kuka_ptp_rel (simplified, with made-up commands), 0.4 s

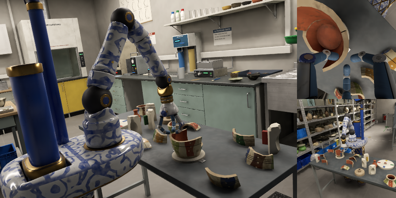R joints -13 26 -7 129 -6 26 -86, 407 15 96, 0 -10 -99, -14 98 -10, 28, tips 0 -29 133, 16 10 132, -16 10 132. Torso joints 575. Base. Camera -279 -873 499, 53 82 -20, 82 -56 -13

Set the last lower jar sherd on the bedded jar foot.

PTP_REL {A1 13.29, A2 -2.13, A3 18.46, A4 -0.21, A5 7.49, A6 5.37, A7 -28.13}
GRIP(48.1)
SET_thumb({thumb_x 0.0, thumb_y 1.3, thumb_z -1.2})
SET_index({index_x 2.7, index_y 1.8, index_z -0.1})
SET_middle({middle_x -3.3, middle_y 0.7, middle_z 0.2})
